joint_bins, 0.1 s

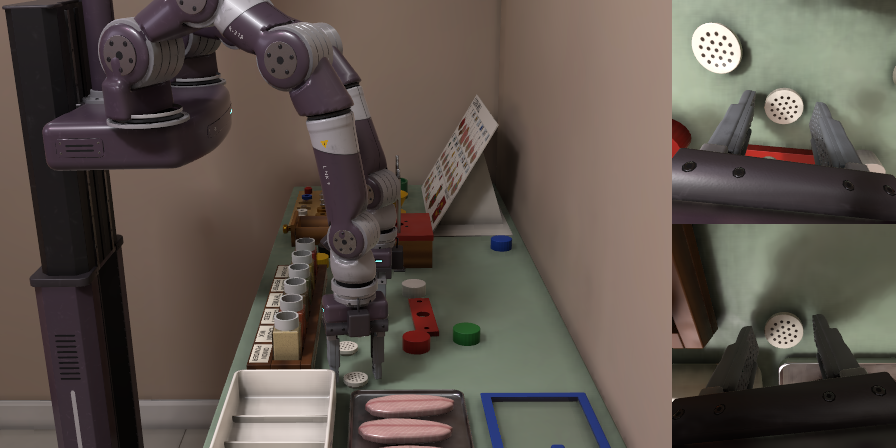R joints 23 57 54 58 -1 11 58, 386 -329 24, -1 0 -100, 99 17 -1, 56. L joints -37 83 10 63 0 24 37, 424 -82 25, -1 1 -100, 1 100 1, 56. Torso joints 886. Base. Camera 415 -1521 649, -4 95 -31, 100 3 -3

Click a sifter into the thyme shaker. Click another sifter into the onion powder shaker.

128 129 127 127 129 129 127 73 128 129 128 128 129 128 127 73 128 128 128 128
